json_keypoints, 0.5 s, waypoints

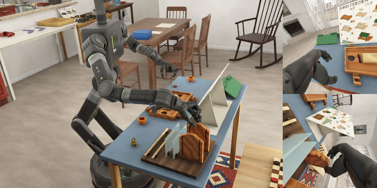R 603 -485 168, 61 -18 -77, 29 96 0, 32, tips 15 23 124, 24 70 125, 6 71 125, -10 40 66, -22 39 60. L 371 187 113, 18 -33 -93, -96 -25 -10, 60, tips 15 -9 124, 24 -84 125, 7 -84 125, -9 -40 66, -21 -40 59. Base. Camera 655 -1562 860, -25 86 -44, 97 24 -8
{"right": {"points": [529.6, -463.1, 260.1, 595.6, -510.2, 167.9, 610.6, -460.2, 167.9], "thumb": [15.1, 23.2, 123.9], "index": [23.5, 70.4, 125.2], "middle": [6.0, 70.5, 124.9], "ring": [-10.0, 40.4, 66.4], "little": [-21.6, 39.1, 60.0]}, "left": {"points": [349.2, 227.0, 224.2, 332.4, 177.2, 109.1, 409.6, 197.0, 117.2], "thumb": [15.2, -9.0, 124.3], "index": [24.0, -84.2, 125.3], "middle": [6.6, -84.0, 125.0], "ring": [-9.4, -40.2, 65.7], "little": [-21.4, -39.5, 59.2]}, "base": [0.0, 0.0, 0.000]}

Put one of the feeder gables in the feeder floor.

{"right": {"points": [536.2, -464.9, 241.2, 604.0, -505.9, 149.0, 615.4, -468.4, 148.9], "thumb": [15.2, 28.8, 123.9], "index": [23.5, 62.7, 125.2], "middle": [6.0, 62.9, 124.9], "ring": [-10.0, 40.4, 66.5], "little": [-21.3, 39.1, 60.0]}, "left": {"points": [349.2, 227.0, 224.1, 332.2, 177.2, 109.1, 409.8, 197.1, 117.1], "thumb": [15.1, -9.1, 124.3], "index": [24.0, -84.4, 125.3], "middle": [6.5, -83.8, 125.0], "ring": [-9.5, -40.2, 65.8], "little": [-21.3, -39.5, 58.6]}, "base": [0.1, -0.1, 0.000]}
